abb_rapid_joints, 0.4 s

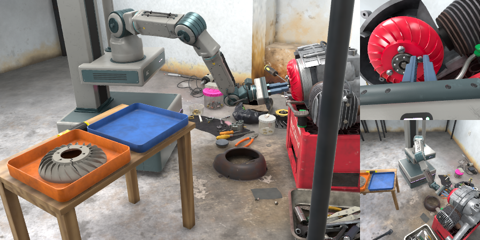R joints 29 84 26 89 -35 -79 15, 762 -44 395, 98 13 18, 20 -83 -52, 12. Torso joints 104. Base. Camera 747 -1588 952, -25 87 -42, 97 25 -6
MoveAbsJ [28.8,83.6,25.9,89.2,-34.9,-79.1,14.9], vmax, fine, tool0;
g_MoveTo 11.7;
Set_torso [104.2];
Set_base [0.0,0.0,0.0];

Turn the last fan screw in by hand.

MoveAbsJ [38.5,90.2,39.5,88.7,-44.4,-71.2,61.8], vmax, fine, tool0;
g_MoveTo 8.1;
